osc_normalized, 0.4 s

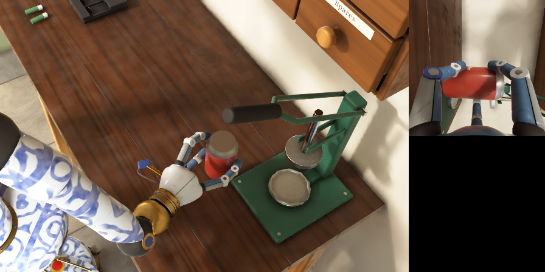R 534 220 117, 37 93 -7, 49 -13 86, 69, tips 0 -32 147, 28 15 147, -55 31 149. Camera 607 -350 1003, -9 56 -82, 98 22 5

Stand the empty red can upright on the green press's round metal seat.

[0.370, -0.103, -0.042, 0.004, -0.004, -0.299, 0.06, 0.000, 0.000, 0.000, 0.000, 0.000, 0.000, 0.000, 0.000, 0.000]
